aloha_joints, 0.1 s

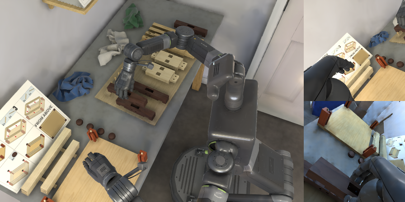R joints 93 41 -73 94 102 -70 -26, 523 -100 122, 1 0 -100, 24 97 1, 31, tips 15 22 124, 21 67 126, 4 68 125, -12 68 121, -27 64 109. L joints 87 84 -48 111 104 -63 -4, 471 332 262, 26 -18 -95, -79 52 -32, 96, tips 15 12 123, 21 -106 124, 4 -106 125, -13 -107 122, -28 -104 102. Torso joints 191. Base. Camera 183 617 1223, 16 -53 -83, -97 -25 -3
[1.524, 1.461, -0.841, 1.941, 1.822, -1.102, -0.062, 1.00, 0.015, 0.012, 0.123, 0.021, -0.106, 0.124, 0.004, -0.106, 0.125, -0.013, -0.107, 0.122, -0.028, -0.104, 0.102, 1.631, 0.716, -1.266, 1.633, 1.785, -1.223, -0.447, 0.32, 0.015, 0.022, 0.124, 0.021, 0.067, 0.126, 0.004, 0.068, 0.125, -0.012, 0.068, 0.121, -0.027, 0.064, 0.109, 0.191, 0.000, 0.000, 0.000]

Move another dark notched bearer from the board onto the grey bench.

[1.505, 1.465, -0.833, 1.894, 1.935, -1.094, -0.221, 1.00, 0.015, 0.012, 0.123, 0.021, -0.106, 0.124, 0.004, -0.106, 0.125, -0.013, -0.107, 0.122, -0.028, -0.104, 0.102, 1.659, 0.533, -1.286, 1.363, 1.791, -1.226, -0.552, 0.16, 0.017, 0.045, 0.118, 0.020, 0.053, 0.122, 0.004, 0.063, 0.123, -0.012, 0.066, 0.121, -0.027, 0.064, 0.109, 0.190, 0.000, 0.000, 0.000]
